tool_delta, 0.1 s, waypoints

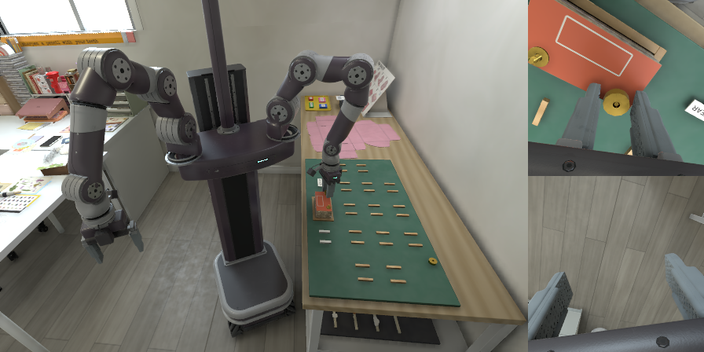R -425 587 477, 0 100 0, 94 0 33, 94. L 227 744 878, 1 100 1, -24 -1 97, 32. Base. Camera 1621, -3 59 80, 100 5 0

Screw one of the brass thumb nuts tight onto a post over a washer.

R500500500 L500500500500501469500 B500500499
